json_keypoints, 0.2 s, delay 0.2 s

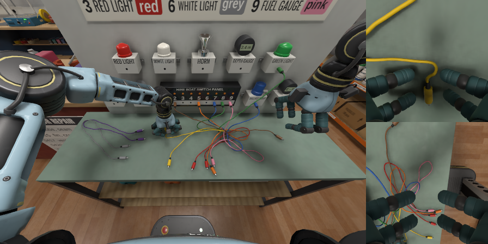R 377 -319 219, -1 0 -100, -100 -4 1, 25, tips 19 -21 109, 19 21 109, -19 21 109, -19 -20 109. L 501 77 5, 0 1 -100, -26 96 1, 29, tips 19 22 109, 19 -22 109, -19 -22 109, -19 31 116. Base. Head 0 48. Camera 134 -1 502, 67 0 -75, 0 -100 0
{"right": {"points": [377.7, -319.2, 339.1, 399.2, -318.1, 218.9, 353.8, -320.0, 219.3], "thumb": [18.6, -21.1, 108.8], "index": [18.6, 20.6, 108.9], "middle": [-18.6, 21.0, 108.6], "ring": [-18.6, -20.3, 108.9]}, "left": {"points": [501.7, 76.8, 125.0, 494.8, 100.9, 5.2, 507.7, 54.0, 4.9], "thumb": [18.6, 22.5, 108.9], "index": [18.6, -22.4, 108.9], "middle": [-18.6, -22.3, 109.0], "ring": [-18.6, 30.6, 116.5]}, "base": [0.0, 0.0, 0.000], "head": [-0.001, 0.838]}

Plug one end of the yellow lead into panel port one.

{"right": {"points": [375.9, -319.3, 339.4, 397.7, -318.2, 219.2, 352.1, -320.2, 219.6], "thumb": [18.6, -21.7, 108.7], "index": [18.6, 20.7, 108.7], "middle": [-18.6, 21.1, 108.5], "ring": [-18.6, -20.2, 109.0]}, "left": {"points": [499.8, 80.9, 126.6, 489.1, 104.0, 6.7, 509.3, 59.2, 6.4], "thumb": [18.6, 22.8, 108.7], "index": [18.6, -22.8, 108.9], "middle": [-18.6, -22.1, 109.6], "ring": [-18.6, 22.6, 109.5]}, "head": [-0.003, 0.837]}
